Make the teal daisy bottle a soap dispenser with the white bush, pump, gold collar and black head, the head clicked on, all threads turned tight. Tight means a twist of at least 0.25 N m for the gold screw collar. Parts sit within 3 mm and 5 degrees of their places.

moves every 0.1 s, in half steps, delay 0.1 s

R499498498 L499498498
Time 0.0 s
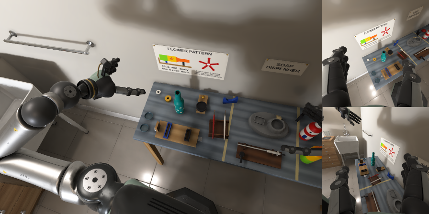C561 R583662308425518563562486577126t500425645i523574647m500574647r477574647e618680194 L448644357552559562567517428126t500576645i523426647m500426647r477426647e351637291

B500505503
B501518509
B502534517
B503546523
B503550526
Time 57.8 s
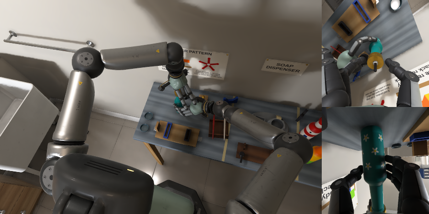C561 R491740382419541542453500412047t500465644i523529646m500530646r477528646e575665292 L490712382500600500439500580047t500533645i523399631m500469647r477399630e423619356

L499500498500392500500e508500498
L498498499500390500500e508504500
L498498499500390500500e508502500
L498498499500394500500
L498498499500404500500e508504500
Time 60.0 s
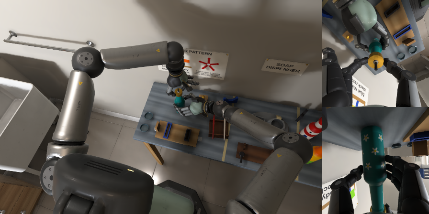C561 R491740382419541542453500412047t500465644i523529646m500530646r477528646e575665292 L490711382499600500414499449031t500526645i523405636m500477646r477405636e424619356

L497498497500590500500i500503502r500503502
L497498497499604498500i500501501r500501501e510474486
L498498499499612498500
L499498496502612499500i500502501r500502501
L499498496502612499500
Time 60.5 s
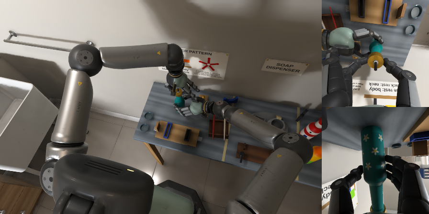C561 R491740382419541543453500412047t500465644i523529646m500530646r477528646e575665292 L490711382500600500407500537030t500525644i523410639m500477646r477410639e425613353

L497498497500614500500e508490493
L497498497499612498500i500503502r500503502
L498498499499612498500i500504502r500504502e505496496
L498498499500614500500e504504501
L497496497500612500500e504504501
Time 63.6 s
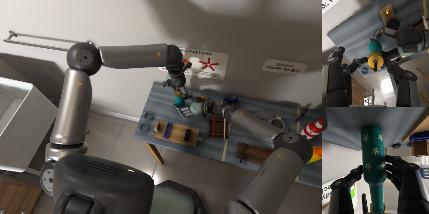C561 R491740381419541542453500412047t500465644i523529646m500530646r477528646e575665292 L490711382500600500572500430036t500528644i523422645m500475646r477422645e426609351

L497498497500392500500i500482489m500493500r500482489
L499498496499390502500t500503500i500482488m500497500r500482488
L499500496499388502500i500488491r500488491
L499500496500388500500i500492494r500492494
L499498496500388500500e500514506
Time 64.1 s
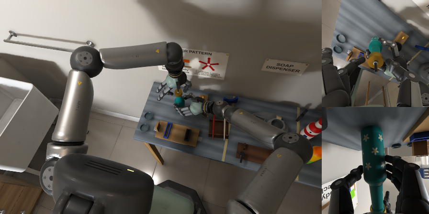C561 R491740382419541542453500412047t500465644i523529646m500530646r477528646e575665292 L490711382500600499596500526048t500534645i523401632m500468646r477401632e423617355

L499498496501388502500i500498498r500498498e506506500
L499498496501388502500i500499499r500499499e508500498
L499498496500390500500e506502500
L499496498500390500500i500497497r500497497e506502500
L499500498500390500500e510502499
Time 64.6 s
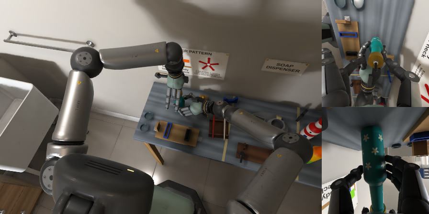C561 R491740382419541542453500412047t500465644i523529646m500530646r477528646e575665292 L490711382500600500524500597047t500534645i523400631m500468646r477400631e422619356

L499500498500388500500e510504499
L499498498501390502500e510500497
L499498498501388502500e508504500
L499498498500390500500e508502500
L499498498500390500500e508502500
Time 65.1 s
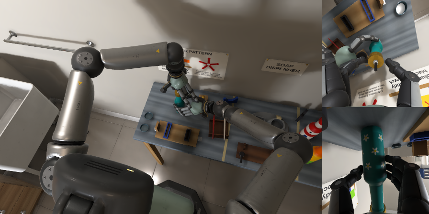C561 R491740382419541542453500412047t500465644i523529646m500530646r477528646e575665292 L490711382500600500427500569047t500534645i523400631m500468646r477400631e423619356

L499498498500388500500e508504500
L498498499500388500500e506500498
L498498499500392500500
L498498499500402500500e508502500
L498500499500420500500
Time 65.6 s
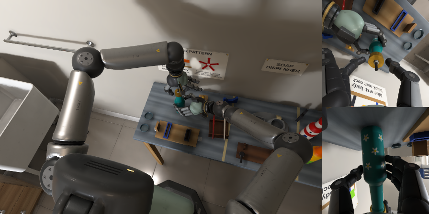C561 R491740381419541542453500412047t500465644i523529646m500530646r477528646e575665292 L490711382500600500404500473047t500534645i523400631m500468646r477400631e423619356

L499498498500454500500
hold
hold
hold
Rt500538486i500477493m500477493r500479494 Lt500497500i500498498m500503500r500498498
Rt500540484i500476492m500476492r500478493 Lt500496500m500505500
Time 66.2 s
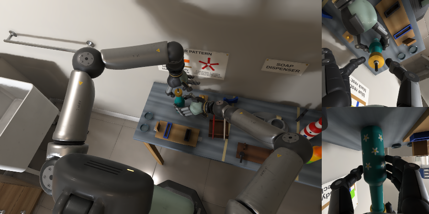C561 R491740382419541542453500412047t500466644i523529646m500530646r477528646e575665292 L490711382500600500415500447047t500534645i523400631m500469646r477400631e424619356

Rm500475492 Lt500496500
Lt500496500i500497497m500505500r500497497
Lt500496500m500505500
Lt500496500m500505500
Lt500501500m500505500
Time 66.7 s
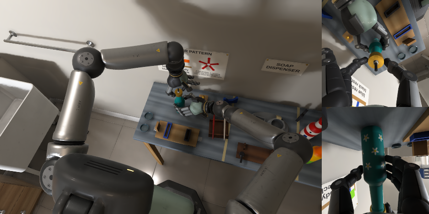C561 R491740382419541542453500412047t500466644i523528646m500530646r477528646e575665292 L490711382500600500415500447035t500528645i523401632m500476647r477401632e424619356

Lt500493498i500497497m500511496r500497497
Lt500477492i500499499m500533485r500499499
Lt500463482i500502502m500548468r500502502
L497496497500516500500t500461480i500505504m500551464r500505504e509492495
L499496496500548500500t500461480i500506504m500552463r500506504
L499496496502578499500t500466484i500506505m500547470r500506505
L499498496502598499500t500472488i500507504m500541477r500507504e511478488
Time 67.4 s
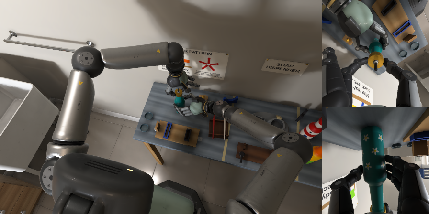C561 R490740382419541543453500412047t500466644i523528646m500530646r477528646e575665292 L490712382500600500408499461030t500526644i523406637m500478646r477406637e424618355

L497496497500608500500t500478492i500507504m500534484r500507504
L497496497500610500500t500475490i500507504m500539480r500507504
L499498496499610498500t500471487i500507504m500543475r500507504
L497498497500610500500t500467485m500548470e508492493
L497496497500610500500t500464482m500551465e506502498
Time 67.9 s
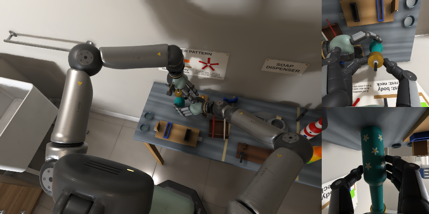C561 R491740381419541543453500412047t500466644i523528646m500530646r477528646e575665292 L490712382500600500418500557030t500526644i523417643m500478646r477417643e425611352

L497498497500612500500t500462480m500553462e502506501
L497498497500612500500
L495496497500612500500e504502501
L498496499499612498500e499508504
L498498499499610498500e502504501
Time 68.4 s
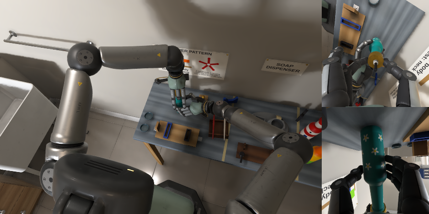C561 R491740382419541543453500412047t500466644i523528646m500530646r477528646e575665292 L490712381500600500508500600030t500525644i523420644m500478646r477420644e425611352

L496498499500610500500e504504501
L498496499500612500500e503508503
L498496499500604500500
L498498499499590498500e506500498
L498496499501570498500e501508504
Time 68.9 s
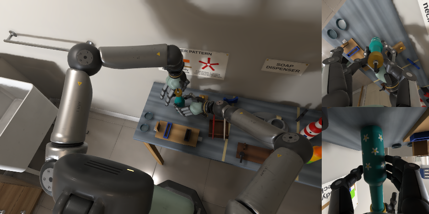C561 R491740382419541543453500412047t500466644i523528646m500530646r477528646e575665292 L489712382500600499590500544030t500525644i523420644m500478646r477420644e426611352

L498496499502552499500t500465482m500551465
L498496499500540500500t500470486i500502501m500545473r500502501
L499496498500536500500t500475490m500538480e503508503
L499496498499536498500t500471488i500501500m500543475r500501500
L498498499499536498500t500467485m500548470
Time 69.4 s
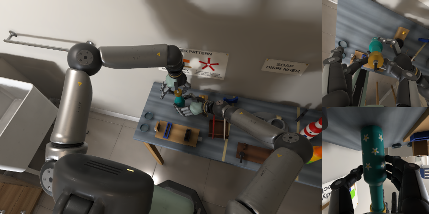C561 R491740382420541543453500412047t500466644i523528646m500530646r477528646e575665292 L489712382500600500600500496030t500526644i523421645m500478646r477421645e425611352

L498496499502536499500t500464482m500551465
L499496498502536499500t500462480i500501500m500553462r500501500e506504500
L499496498500530500500
L499498498499520498500
L499498498499514498500e501508504
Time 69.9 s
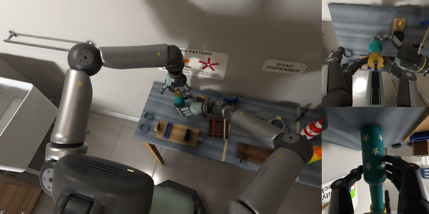C561 R491740382420541543453500412047t500466644i523528646m500530646r477528646e575665292 L489712382500600500594500465029t500525644i523422645m500478646r477422645e426611352

R498498499500500500500 L498498499500498500500e506504500
hold
hold
hold
hold
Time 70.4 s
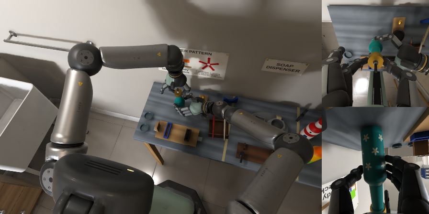C561 R491740382420541544452500412047t500466644i523528646m500530646r477528646e575665292 L489712382500600500593500464029t500525644i523423645m500478646r477422645e426611352

L499498496500512500500
L499498496500520500500e505508503
L499498496500514500500
L498498499
L498498499499504498500
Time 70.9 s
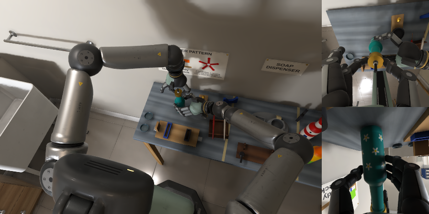C561 R491740382420541544452500413047t500466644i523529646m500530646r477528646e575665292 L490712382499600500590501456029t500525644i523423645m500478646r477422645e426611352

hold
Lt500471487m500543475
L499496498t500490497m500517495
L499494496500502500500t500501500m500500501
L497492497
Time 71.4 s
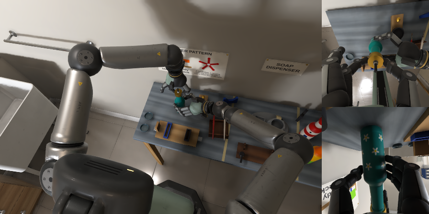C561 R491740382420541544452500413047t500466644i523529646m500530646r477528646e575665292 L490712382500600499590500456031t500526644i523423645m500477646r477422645e426611352

L498492499m500500499
L498492499t500500499m500500499
L498490499t500502500m500498499
L499470498t500507500i500492496m500492499r500492496
L499450498t500512501i500484491m500489500r500484491
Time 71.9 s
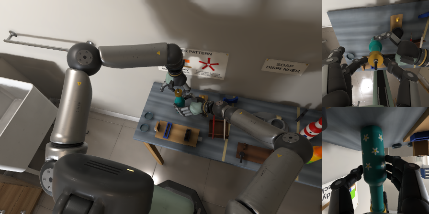C561 R491740382420541543452500412047t500466644i523528646m500530646r477528646e575665292 L489710382500600499589500455037t500529644i523422645m500474646r477422645e425610352

L499438496t500512501i500483490m500489501r500483490
L497440497t500507501i500485490r500485490
L498460499i500490492m500496500r500490492
Li500493494r500493494
R499498498 L499500498
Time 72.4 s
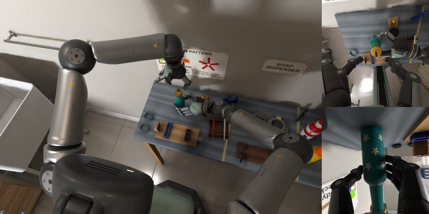C561 R491740382420541543453500412047t500466644i523528646m500530646r477528646e575665292 L489697382500600500589500455060t500540645i523401632m500462647r477401632e424603348

hold
hold
hold
Lt500502501i500500501m500498501r500500501
Lt500511502i500507506m500490502r500507506
Lt500520503i500518512m500480502r500518512
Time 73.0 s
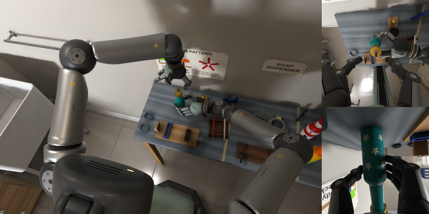C561 R491740382420541543453500412047t500466644i523528646m500530646r477528646e575665292 L490697382500600499589500455063t500541646i523398630m500460647r477398630e425603348

Lt500529500i500524515m500472500r500524515
Lt500526498i500521511m500474498r500521511
hold
Lt500509498
Lr500502501
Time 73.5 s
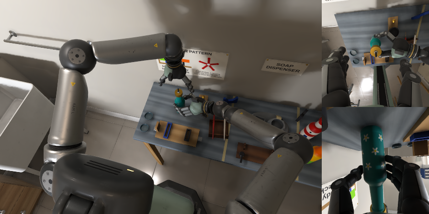C561 R491740382420541543453500412047t500466644i523528646m500530646r477528646e575665292 L490697382500600499589500455126t500573646i523425646m500427647r477425646e425604348

Lt500502499
Rt500535490i500481495m500478494r500490498
Rt500519499i500504503m500493501r500505504
Rt500492507i500535503m500519505r500535504
Rt500465502i500562490m500537501r500558492
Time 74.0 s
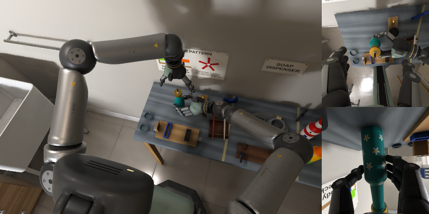C561 R491740382420541543453500412048t500468646i523533648m500534648r477533649e575665292 L490697382500600499589500455126t500575645i523426646m500426647r477426646e425604348

Rt500457499i500561481r500562480
Rt500466495i500539481m500524496
Rt500484496m500512497
Rt500491497i500508494m500507498r500507494
hold
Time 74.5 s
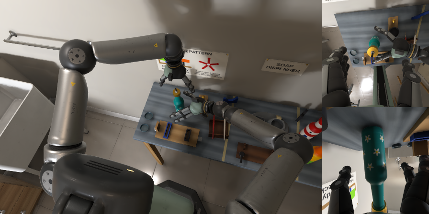C561 R491740382420541543453500412126t500428646i523599632m500572647r477600632e575665292 L490697382500600499589500455126t500576645i523426646m500426647r477426646e425604348

Rt500497499r500502498
hold
hold
hold
hold
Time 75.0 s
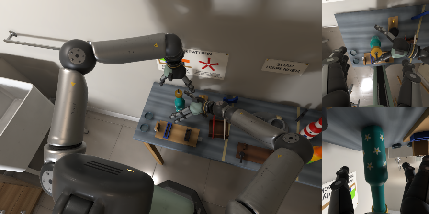C561 R491740382420541543453500412126t500424645i523603629m500574647r477602629e575665292 L490697382500600499589500455126t500576645i523426646m500426647r477426646e425604348

hold
hold
hold
hold
hold
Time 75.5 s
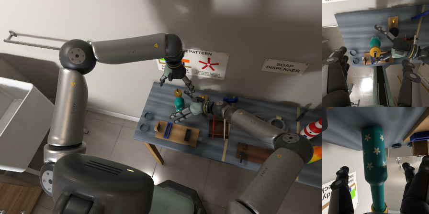C561 R491740382420541543453500412126t500424645i523603629m500574647r477602629e575665292 L490697382500600499589500455126t500576645i523426646m500426647r477426646e425604348

hold
hold
hold
hold
hold
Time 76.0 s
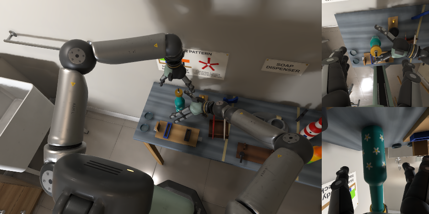C561 R491740382420541543453500412126t500424645i523603629m500574647r477602629e575665292 L490697382500600499589500455126t500576645i523426646m500426647r477426646e425604348

hold
hold
hold
hold
hold
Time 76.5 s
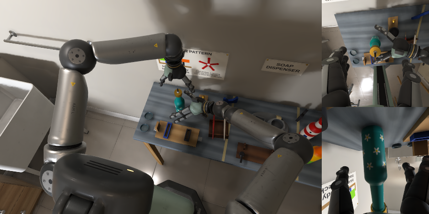C561 R491740382420541543453500412126t500424645i523603629m500574647r477602629e575665292 L490697382500600499589500455126t500576645i523426646m500426647r477426646e425604348

R519486488498502499500t500502500m500499500 Lt500499500i500502500m500501500r500502500
R540476475493504496500t500505500m500495500 Lt500495500i500506500m500505500r500505500
R551468470479512487500t500508500m500492500 L499498498500498500500t500492500i500509500m500508500r500508500
R551468468467520481500t500510500m500490500 L498498499497492497500t500490500i500510500m500510499r500510500
R540472467463526476500t500510499m500490499 L494504506488476487500t500490500i500510500m500510499r500510500
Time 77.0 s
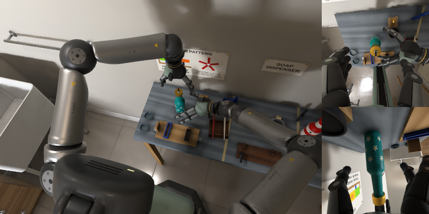C561 R500735377426551543446493416119t500431646i523603629m500567647r477602629e581658287 L490697382500600499590500456119t500569645i523434647m500433647r477433647e425604348

R529482466468528470500t500509499m500490499 L490510514480460477500t500491500i500510500m500510500r500510500
R526486463474528468500t500507500m500490500e498430499 L485514519473448473500t500493500i500511500m500510500r500511500
R530488453480528470500t500506500m500490500e500438492 L482520522468444472500t500494499i500505500m500505500r500510500
R545488434484528474500t500506500m500489500e513458473 L477528522467448473500t500494499i500505500m500505500r500505500
R562486414482528474500t500507500m500489500e526474454 L473536521467452475500t500493499i500504500m500505500r500503500
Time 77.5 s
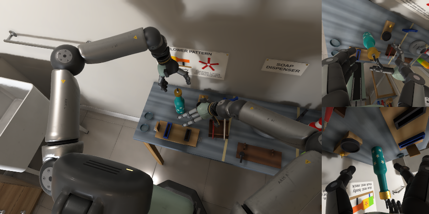C561 R510732365454577544424491436091t500442645i523603629m500551647r477602629e584639283 L487701386526595481596474500094t500558645i523447646m500446647r477449647e409615356

R570482407485526477500t500508499m500488500e531474443 L469538520472460477500t500499500m500503500r500503500
R573484404485524479500t500509499m500488500e526470442 L466540519475468480500t500485501i500511500m500511500r500511500
R574486406486524481500t500509500m500495500e527480437 L468540518476472482500t500500501i500501500m500501500r500501500
R574486406486524483500t500509500m500495500e528498433 L466542519474474483500t500498500r500498500
R574490406487522485500t500509500 L465544517474476483500
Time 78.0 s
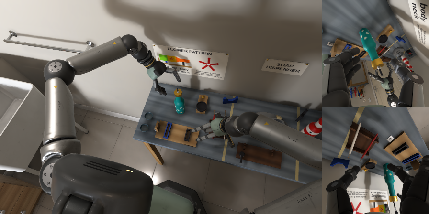C561 R530728340481589541410500457066t500453645i523603629m500537647r477602629e592631266 L480712392551581471583462540079t500550646i523454647m500454647r477455647e388633361

R578492407486524488500t500509500 L466546512470476484500t500500499
R576496408485526492500t500503500m500493499e525522417 L466552506464474484500
R576502412482526497500t500516497i500497503m500474493r500496503e520528416 L467556502457472482500
R573514423480526504500t500502500i500500499m500501500r500501500e513524425 L469560495449470482500
R562522441481524508500t500501500i500501499r500501499e507518441 L477560486443470484500
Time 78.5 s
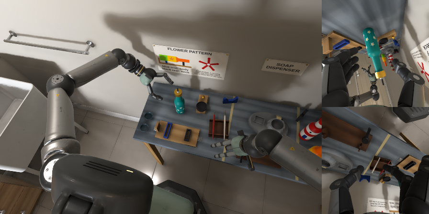C561 R552727316496595531402503479037t500466644i523601630m500520644r477600631e599635243 L471726395571559462563470571082t500551645i523452646m500451647r477452647e379652359

R539530465485522505500t500497501e503514482 L494548481441474485500
R519534488489518497500i500501499e502512520 L513532479446480487500
R506534498493510496500e501512531 L522518483466490492500
R501526502498504499500e500514521 L521510485486496496500
R498512501 L514500490
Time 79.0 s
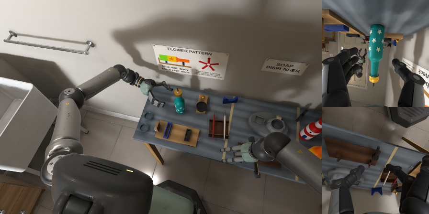C561 R560736310498598521400500495052t500464645i523602629m500533646r477602629e600640238 L473735391584532455547500588082t500551645i523452646m500451647r477452647e379672356

L504498493
R499498498
hold
hold
hold
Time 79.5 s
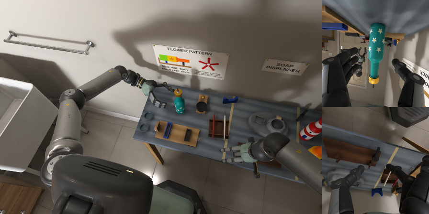C561 R560737310499598521400500495052t500464645i523602629m500534646r477602629e600641238 L474736390584531455547500588082t500551645i523452646m500451647r477452647e380673356

hold
R497516503t500502500m500499500 L515502489t500498500i500502500m500502500r500501500
R496532507499502498500t500505500m500495500 L533506479t500494500i500505500m500505500r500505500
R499542509t500508500m500492500 L545508476i500505500
R499542509t500510500m500490500 L545508476t500496500i500505500m500505500r500505500
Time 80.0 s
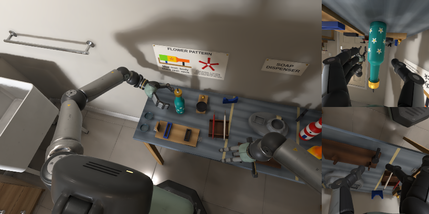C561 R559742311499598521400500496047t500466645i523602629m500531646r477602629e600642241 L479737387584532455547500588076t500548645i523454646m500454647r477454647e381675356

R498540507t500508498i500498502m500489497r500499501 L540508475i500505500m500505500r500505500
R497532505t500501500i500501500m500500501r500501500 L531508480t500498500i500505500m500505500r500505500
R499524502t500502500m500500501 L523506485t500498500i500505500m500505500r500505500
R498516501t500506499i500499501m500492499r500499501 L515504489t500496500i500505500m500505500r500505500
Rt500518494i500496503m500473489r500496503 L506502494t500495500i500505500m500505500r500505500
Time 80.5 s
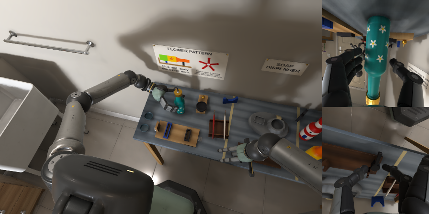C561 R560751313500598520400500496032t500474645i523603629m500524647r477602629e600646246 L488739383584532455547500588066t500544645i523461646m500461647r477461647e384679356

Rt500501500i500501499m500501500r500501499 Lt500495500i500505500m500505500r500505500
Rt500497502i500504497r500504497 Lt500495500i500505500m500505500r500505500
Ri500503498m500509503r500503498 Lt500495500i500505500m500505500r500505500
Ri500502498m500504501r500503497 Lt500495500i500505500m500505500r500505500
Ri500501499m500501500r500501499 Lt500495500i500505500m500505500r500505500
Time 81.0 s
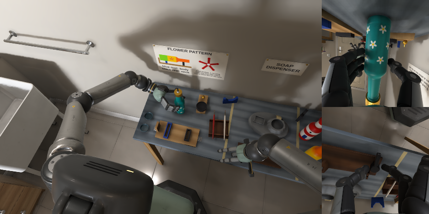C561 R559752313500598521400500496030t500476645i523602630m500523647r477602630e600647246 L489739382584532455547500588052t500538645i523468647m500468647r477468647e384679355

R500498500t500502500m500498500 L499498498t500499500i500499500m500501500r500505500
R500500500t500506500m500495500 Li500499500r500506500
R498500501 Lt500494499i500503499m500503499r500503499
Rt500506500m500495500 Lt500481496i500510498m500510498r500508498
Rt500501500m500495500 Lt500470491i500516496m500516496r500514496
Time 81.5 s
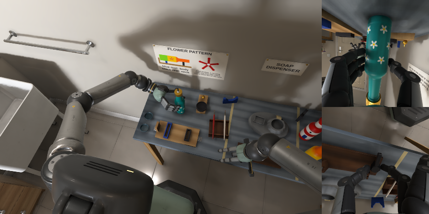C561 R559752314500598521400500496022t500480645i523601631m500519647r477601631e600647247 L489739382584532455547500588050t500537645i523470646m500469647r477472647e384679355

Rt500503499m500497499 Lt500467489i500517496m500518496r500516495
Rt500507497i500499500m500491496r500500499 Lt500467489i500518496m500519495r500517495
Rt500511496i500496503m500485494r500497503 Lr500517495
Rt500512496i500494505m500484494r500494505
Ri500495504r500493505
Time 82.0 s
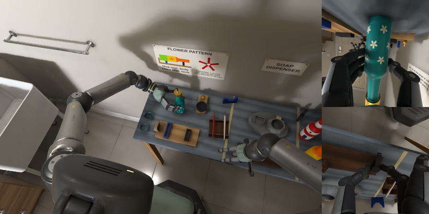C561 R559752314499598521400500496019t500481645i523596635m500518646r477598634e600647247 L489739382584532455547500588047t500535645i523471646m500470646r477473646e384679356

R499492498i500496503r500493505
R499484498
R499476498i500497502m500484494r500494504
R499472498
R498470499
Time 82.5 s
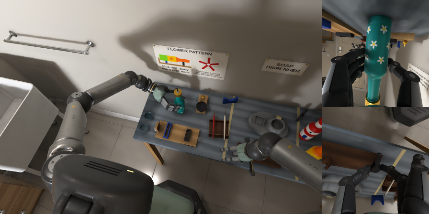C561 R559749314500598521400500496018t500482645i523590639m500518646r477589640e600646246 L489739382584532455547500588047t500535645i523471646m500470646r477473646e384679356

R498472499i500499501r500497501
R498482499e500488500
Rr500498501e499492504
R499498498r500495502
hold
